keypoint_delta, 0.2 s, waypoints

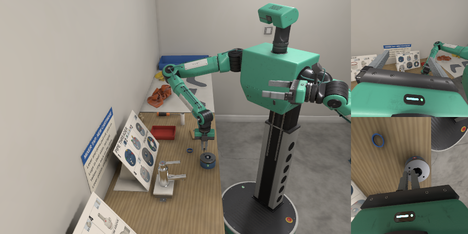R 131 944 1234, 0 100 0, 100 0 -10, 10. L 323 409 873, -88 7 46, 46 7 88, 110. Base. Camera 1899, -2 51 86, 100 4 0

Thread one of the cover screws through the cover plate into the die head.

R500512500511500499492500501 L501499503499500499499499500 B500500501
